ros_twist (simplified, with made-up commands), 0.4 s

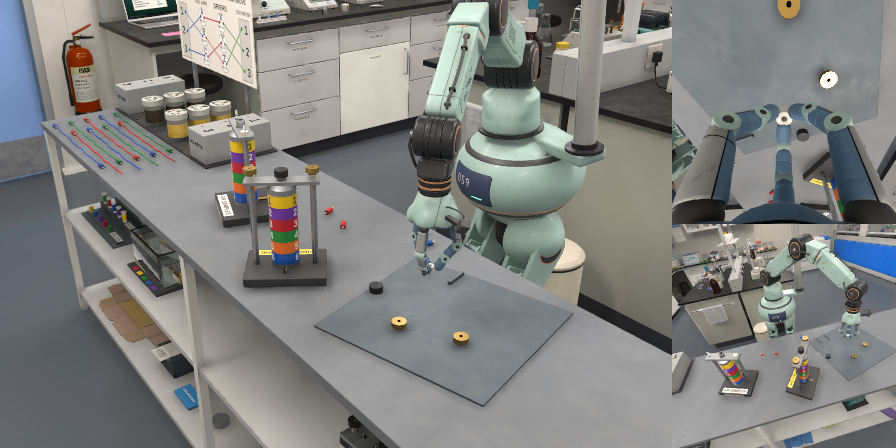R 479 403 116, 1 1 -100, 88 -47 1, 14, tips 0 -15 146, 13 7 146, -14 7 146. Base. Camera 1161 1389 783, -40 -81 -44, -89 45 -2

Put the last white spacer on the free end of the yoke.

twist: {linear: {x: 0.038, y: -0.224, z: 0.071}, angular: {x: 0.00, y: 0.00, z: 0.50}}
gripper: {position: 0.000}
thumb: {thumb_x: 0.000, thumb_y: 0.000, thumb_z: 0.000}
index: {index_x: 0.000, index_y: 0.000, index_z: 0.000}
middle: {middle_x: 0.000, middle_y: 0.000, middle_z: 0.000}
cmd_vel: {linear: {x: 0.000, y: 0.000}, angular: {z: 0.000}}
